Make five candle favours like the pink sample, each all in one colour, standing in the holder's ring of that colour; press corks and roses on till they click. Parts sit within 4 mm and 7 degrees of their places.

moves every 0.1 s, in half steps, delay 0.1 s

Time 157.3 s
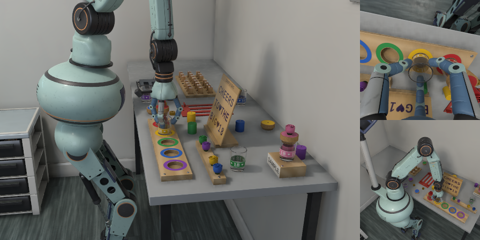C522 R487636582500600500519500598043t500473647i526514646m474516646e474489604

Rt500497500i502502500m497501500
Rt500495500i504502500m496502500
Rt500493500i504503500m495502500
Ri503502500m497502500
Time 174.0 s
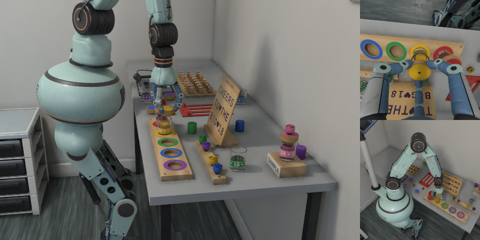C522 R487623583500600500527500596041t500475644i519513645m467516648e467481610

R489520502
R494522501
R497516500t499518492
R500510500
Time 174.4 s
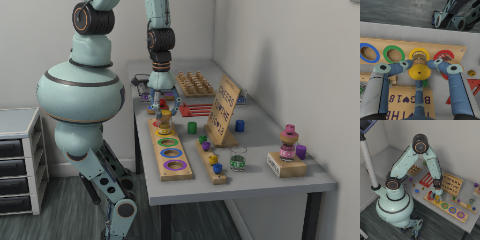C522 R485628583500600501527499596041t500475644i519513645m467516648e469483608

R500506500t499517493i473494487m542479475
Rt499517493
R500500500t499517492
Rt499517492m543480474
R500502500t499517492i474495487
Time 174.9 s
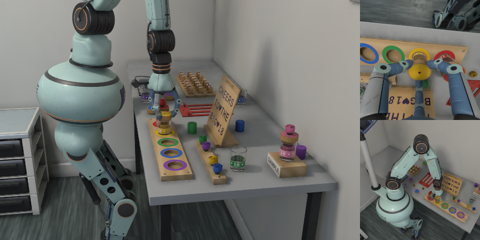C522 R486628583500600500527500596041t500475645i520513645m467516648e469484607

R500508500t498516493
R500516500t498516493
R500520500t498516493i474495488
R499524502t498516493m542480475
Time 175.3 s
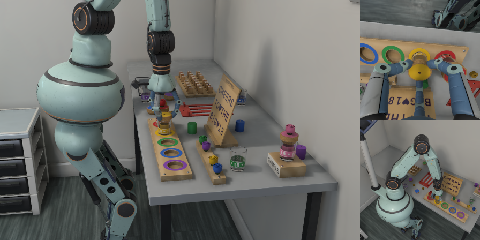C522 R486629583500600500527500596041t500475644i520513645m468517647e470484607

R499526502t500521490i473483482m540479479
R499528502
hold
R500524500
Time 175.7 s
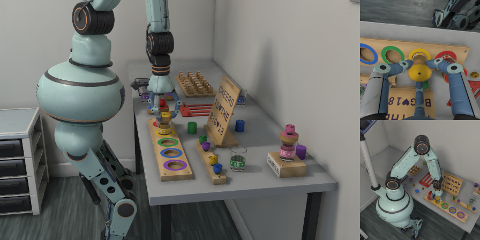C522 R486630583501600500528500596040t500475644i520511643m468517645e470485606

R500512500
R500500500
R500492500
R497486500
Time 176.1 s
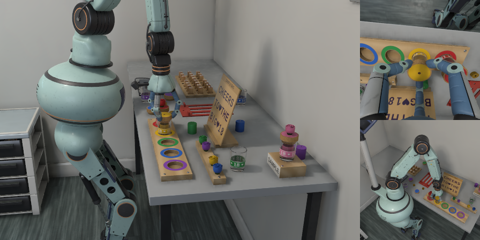C522 R486630583501600500528499596040t500475645i521510644m469517646e470485607

R497488500t500522489i471488483m537477480
hold
R500498500
hold
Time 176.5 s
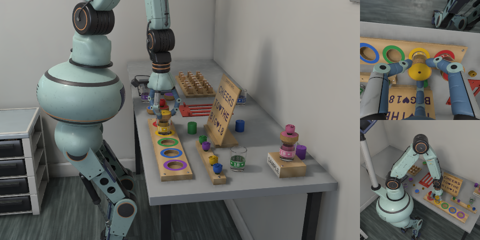C522 R486628583500600500527499596040t500474645i522509644m470518646e469483608

hold
Ri470489482m536476479
hold
hold
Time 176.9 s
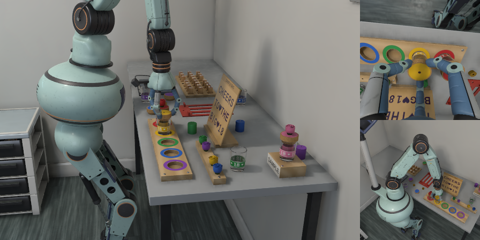C522 R486628583500600500527499596040t500474645i522509644m470517646e469483608

hold
R503504500
R506508499
R504510498
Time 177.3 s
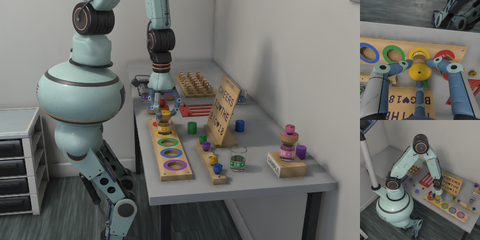C522 R486628583500600500527499596040t500474645i522509644m469517646e469483608

R501508498t500517492i477490488m529481486
R500502500t500506498i491497497m511493497
Rt500499500i501500500m499500500
Rt500497500i503502500m498502500
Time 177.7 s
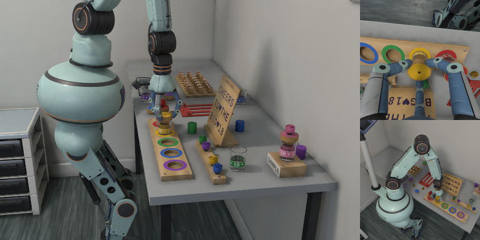C522 R486629583500600500527500596041t500473645i522509644m469517647e470484607

Rt500496500i504503500m496502500
Ri503502500
Rm499501500
Rt500498500i502501500m502499500
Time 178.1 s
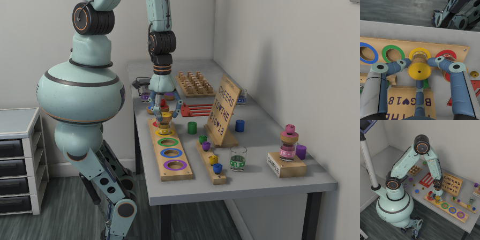C522 R486629583500600500527500596050t500469645i526512644m465519647e470484607

Rt500497501i504504502m503499500
Rt500496501i504505502
Ri504505502
Rt500498501
hold
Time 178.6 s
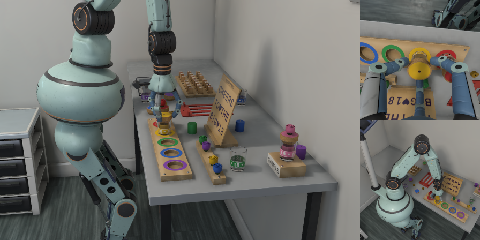C522 R486629583500600500527500596055t500465646i530516646m468518647e470484607

R500498500t500495500i504503500m497502500
R500488500i504503500
R501474498t500505500i495498500m505498500
R507460488500502500500t500505500i496498500m505498500
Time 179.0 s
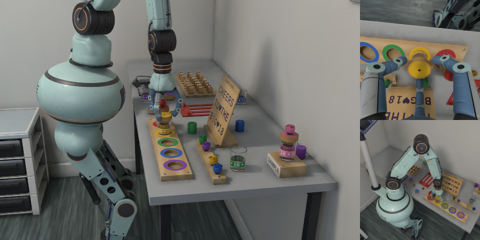C522 R486627583500600501527499596063t500461646i534519647m466519647e469484607

R515454474500506500500
R534468448500514500500t500505500i496497500m505497500
R548488426500522500500t500504499i495497499m505497498
R554502415500530500500t500512496i485491494m515491494
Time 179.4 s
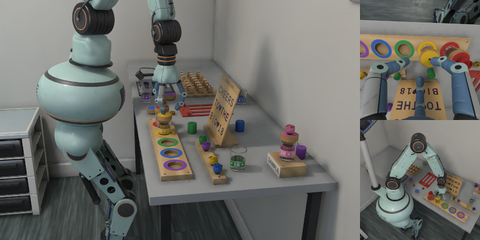C522 R492620575500600500534500594049t500468647i528516647m472516647e466481609

R555506414500534500500t500504499i495497498m506497498
R553506417498534499500t500509497i489494496m512493496
R552508421498534499500t500495502i506504503m493504503
R549508422498534499500t500495502m493504503
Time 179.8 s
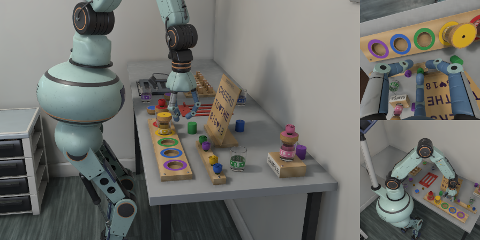C522 R503621556500600500556500583026t500477644i518510643m483510643e470488600

R548508423498534499500
R551508423498534499500
R553508420498534499500
R554510415500532500500
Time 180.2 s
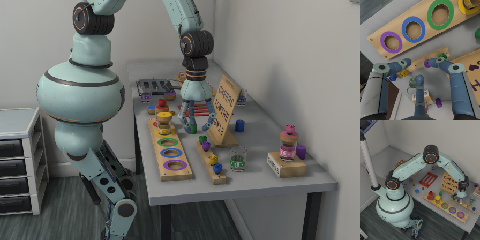C522 R515623539500600500576500565042t500471646i525515646m475515646e475499591

R551514419498528499500
R541524436498520499500
R529530454498512499500
R516526475
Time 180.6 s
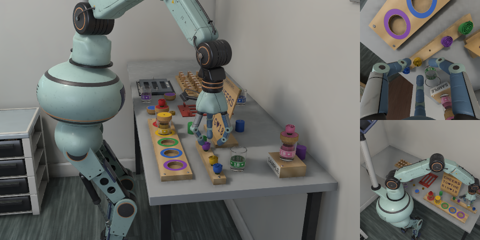C522 R524627524500600501587500550043t500470646i525515646m475515646e480514582

R507518490
R503510500498500499500
hold
hold
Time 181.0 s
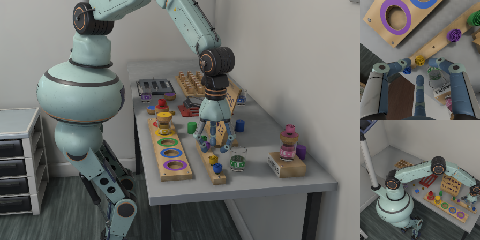C522 R526630522500600500587500549043t500470646i525515646m475515646e481520579

hold
hold
R500506500
R500516497
R500528497
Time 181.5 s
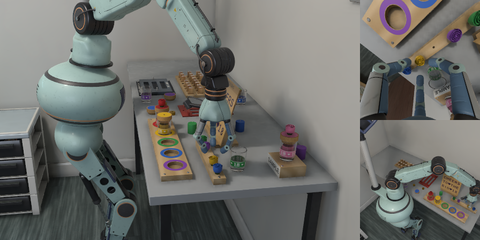C522 R526631522500600499587500549043t500470646i525515646m475515646e481520579

R500538500
R499536502
R500528500t500504500i497498500m504498500
R500518500
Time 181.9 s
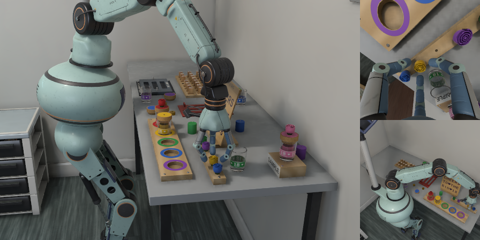C522 R526639521500600500587500549043t500471646i525515646m475515646e482525578

R500510500t500504500m504497500
Rt500504500i497498500m504497500
Rt500504500i497498500m504497500
Rt500504500i497498500m504498500
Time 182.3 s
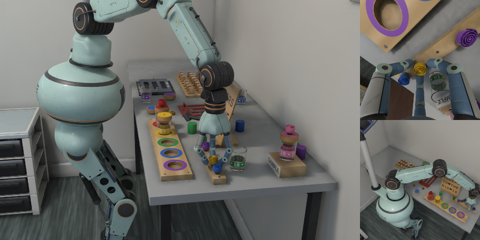C522 R526640521500600500587500549032t500476646i522513646m480512646e482527577

Rt500504500i497498500m504498500
Rt500504500i497498500m504498500
Rt500504500i497498500m504498500
Rt500501500i499500500m502499499
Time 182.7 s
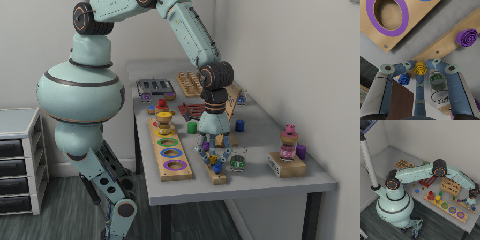C522 R526640521500600500587500549025t500480647i519511646m483510647e482527577

Rt500510496i487493494m513492493
R500500500t500519490i476486485m525486484
R499490502t500525485i469482477m531482476
R495476506i470483478m530483477
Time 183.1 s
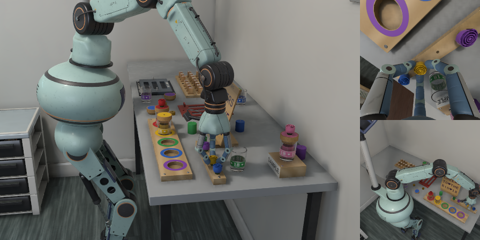C522 R526640521500600500587500549021t500482646i517510646m485509646e482527577

R488456519500496500500t500518490i476486485m524486484
R478444536500492500500t500517491i477487486m523487486
R468446556500486500500t500516492i478487487m521488487
R456458572502480501500t500518491i477487486m522487486
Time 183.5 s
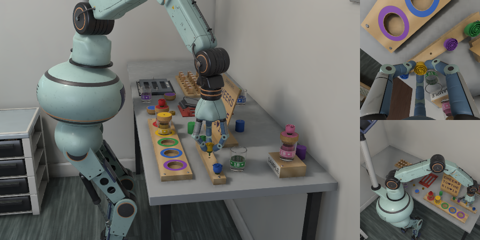C522 R522631527501600499585500553021t500482646i517510646m485509646e480517581

R450462580502474501500i477487485
R447466583502472501500t500520489i474485483m525486483
R449468584500470503500t500523487i471484480m528484480
R449468584500466503500t500524486i470483478m529483478
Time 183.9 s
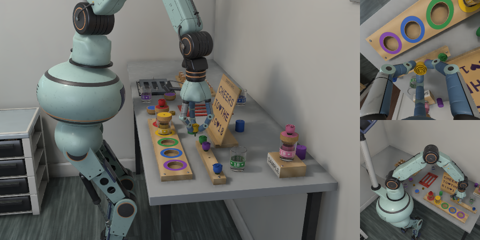C522 R512623544501600499573500568021t500482646i517510646m485509646e475499591

R450470583502466501500
R449470581502468501500
R447468583502468501500
R449470581502470501500
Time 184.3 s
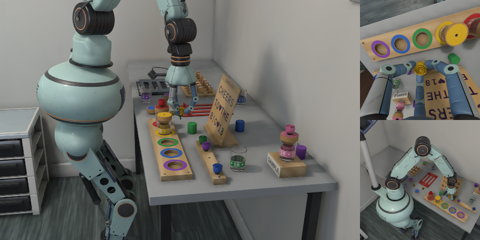C522 R499615565501600499551501586020t500482646i517510646m485509646e466482606

R450478580502474501500
R453488575502478501500
R465510556502486501500t500522487m530488479
R477528538502492501500t500520489i473481481m529492483
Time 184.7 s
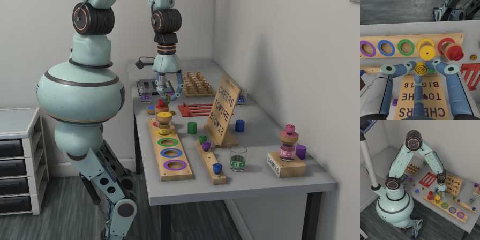C522 R490612579501600499538500593020t500483645i517512646m484504645e461476615

R490528517t500515492i479484486m523496488
R498520506m524496488
Ri478484485m523496488
R500502500
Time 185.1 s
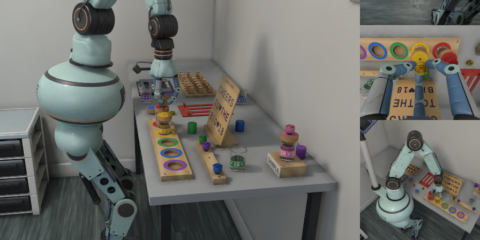C522 R487617583500600500536500593021t500483645i519511646m485506645e462477614

hold
hold
hold
R502508497t500514493i475485484m522495489
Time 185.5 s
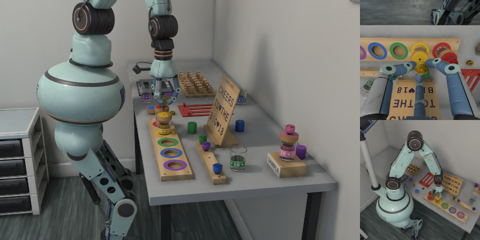C522 R487617583500600500536500593021t500483645i520510646m486507645e463477614

R505518496
R504522498
R501522498
R500518500
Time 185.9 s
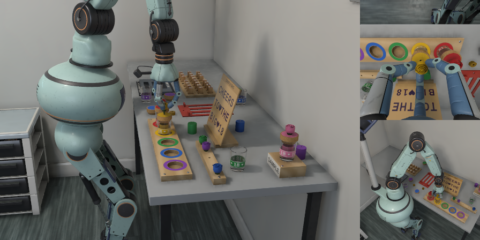C522 R488621582500600500536500593021t500483645i520510646m486508645e465479612

R500512500i473486484m521495489
hold
R500502500
hold
Rt501514493i472486483m521496489
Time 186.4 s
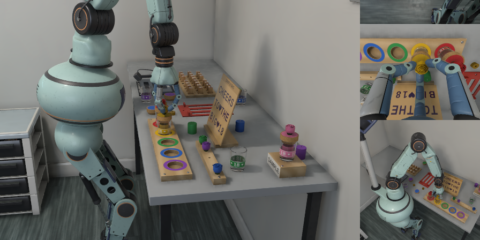C522 R488623582500600500536500593021t500483645i520510646m486508645e467481611

hold
R500506500
R500514500
R500516500t501513494i472485482
R499518502t501515492i469484479m524494487
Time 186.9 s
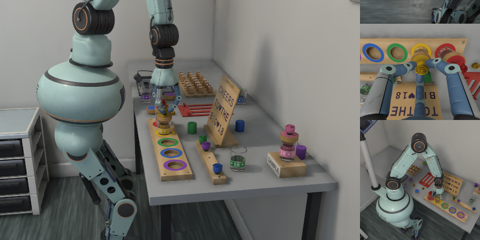C522 R488624582500600500536500593020t500484645i520510646m486508645e467481610

R499520502t500519489i470484481m526485482
R499522502t500522487i468483479m528484479
hold
hold
